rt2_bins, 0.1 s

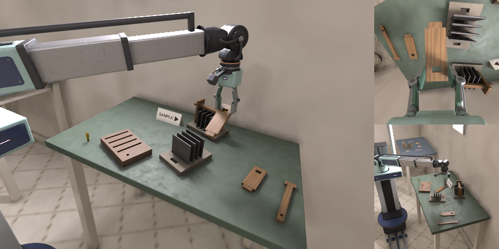R 652 581 1082, 10 2 -100, -96 26 -9, 49. Base. Camera 770 -74 1370, -32 81 -50, 91 41 9

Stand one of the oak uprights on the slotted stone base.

0 123 128 129 142 123 127 150 128 128 128
